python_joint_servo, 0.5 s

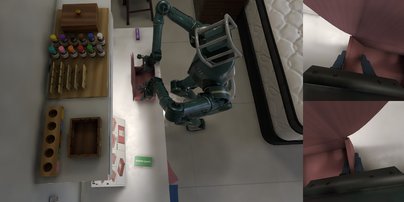R joints 113 29 -126 120 -117 61 -79, 470 -116 27, 50 -2 -86, -3 -100 1, 9. L joints 120 22 -128 116 76 -58 95, 470 93 48, 45 4 -89, -1 -100 -5, 45. Torso joints 260. Base. Camera 459 689 1514, -3 -35 -93, -100 6 1
right.servo_j([1.979, 0.510, -2.198, 2.087, -2.043, 1.073, -1.386])
right.gripper.move(0.009)
left.servo_j([2.094, 0.389, -2.226, 2.018, 1.325, -1.018, 1.657])
left.gripper.move(0.045)
torso.move(0.260)
base.move(0.000, 0.000, 0.000)

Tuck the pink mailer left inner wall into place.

right.servo_j([1.968, 0.504, -2.201, 2.079, -2.039, 1.061, -1.395])
right.gripper.move(0.000)
left.servo_j([2.077, 0.347, -2.249, 2.031, 1.248, -1.099, 1.695])
left.gripper.move(0.026)
